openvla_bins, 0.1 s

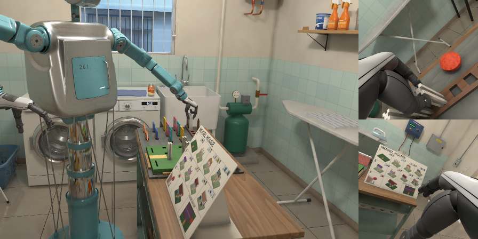R -478 24 1030, 30 84 46, 95 -21 -25, 96, tips 15 -12 123, 21 106 124, 4 106 125. L 80 -14 2039, -4 96 27, -98 2 -21, 6, tips 15 -30 124, 16 -58 126, 7 -44 71. Base. Camera 1450, 4 -96 -27

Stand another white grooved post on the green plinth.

128 128 128 128 128 128 255 128 128 128 128 128 128 128 128 128 128 126 128 128 128 128 0 128 128 128 128 128 128 128 128 128 128 128 128
